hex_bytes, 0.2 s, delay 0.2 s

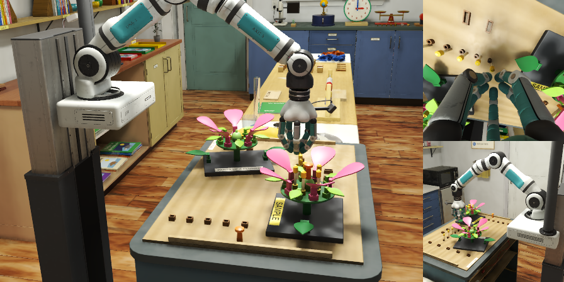R 239 508 1373, -1 100 -1, -75 -1 -66, 20, tips 0 -18 147, 16 -5 146, 11 15 146, -10 14 146, -17 -5 146. Base. Camera 634, -1 33 94, 100 3 0

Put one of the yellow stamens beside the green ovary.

7FD80080A800800800DD4800800800800800800800800800800800800800800800800800800
